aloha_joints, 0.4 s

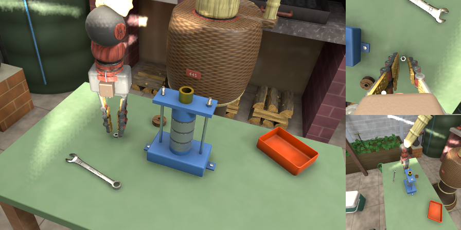R joints 6 28 37 81 0 34 -28, 620 -56 38, -1 0 -100, 38 -93 -1, 21. Torso joints 258. Camera 1091 317 547, -72 -31 -62, -44 89 6
[0.098, 0.493, 0.651, 1.412, 0.008, 0.589, -0.491, 0.16, 0.258]

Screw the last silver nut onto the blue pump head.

[0.096, 0.519, 0.662, 1.400, 0.006, 0.557, -0.488, 0.07, 0.258]
